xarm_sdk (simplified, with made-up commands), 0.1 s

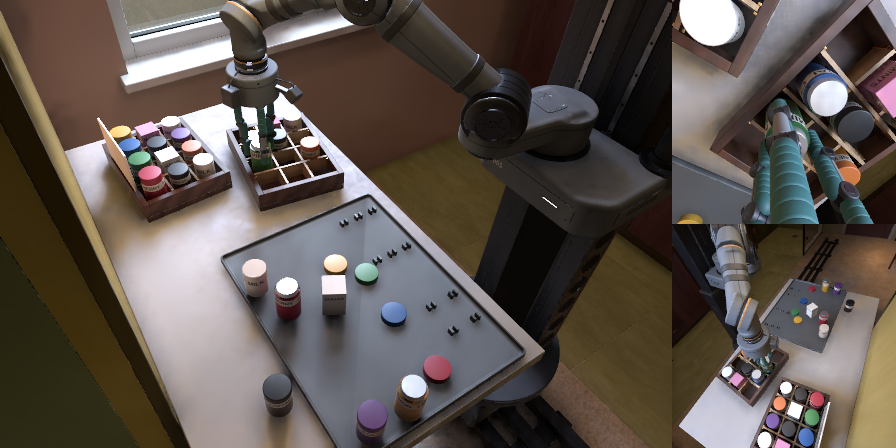R 501 -380 84, 0 1 -100, -19 -98 -1, 44. Camera 853 464 779, -38 -58 -72, -84 53 2
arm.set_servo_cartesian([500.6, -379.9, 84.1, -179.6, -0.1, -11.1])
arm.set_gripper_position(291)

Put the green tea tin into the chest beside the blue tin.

arm.set_servo_cartesian([501.1, -379.3, 67.8, -179.7, -0.2, -11.1])
arm.set_gripper_position(274)
